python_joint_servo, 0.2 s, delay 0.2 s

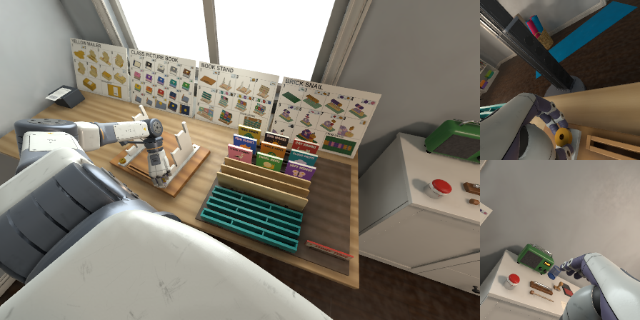R joints -28 64 31 130 36 -43 37, 502 -405 377, 53 0 -85, 85 0 53, 96, tips 15 -12 123, 21 106 124, 4 106 125, -13 107 122, -28 104 102. L joints 6 73 -39 67 -74 86 27, 263 562 52, 1 -1 -100, 65 76 0, 21, tips 16 -29 124, 24 -65 125, 5 -64 124, -10 -41 58, -21 -40 52. Torso joints 805. Base. Head 37 52. Camera 111 44 749, 49 36 -79, 60 -80 0
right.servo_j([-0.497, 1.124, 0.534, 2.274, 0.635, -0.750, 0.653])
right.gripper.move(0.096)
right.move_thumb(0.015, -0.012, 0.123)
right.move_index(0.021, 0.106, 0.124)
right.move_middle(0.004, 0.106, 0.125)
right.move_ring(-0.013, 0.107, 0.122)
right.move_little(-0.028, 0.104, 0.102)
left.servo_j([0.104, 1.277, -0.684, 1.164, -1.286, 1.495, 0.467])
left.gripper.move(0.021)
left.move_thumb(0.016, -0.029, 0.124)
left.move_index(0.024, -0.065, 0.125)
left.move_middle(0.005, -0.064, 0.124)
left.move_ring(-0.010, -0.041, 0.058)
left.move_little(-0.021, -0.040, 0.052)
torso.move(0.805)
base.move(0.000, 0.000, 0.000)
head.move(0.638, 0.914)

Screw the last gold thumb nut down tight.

right.servo_j([-0.498, 1.122, 0.536, 2.273, 0.637, -0.747, 0.651])
left.servo_j([-0.192, 1.387, -0.586, 1.180, -0.770, 1.157, 0.790])
left.gripper.move(0.024)
left.move_thumb(0.016, -0.028, 0.124)
left.move_index(0.023, -0.066, 0.125)
left.move_middle(0.005, -0.065, 0.124)
left.move_ring(-0.010, -0.041, 0.059)
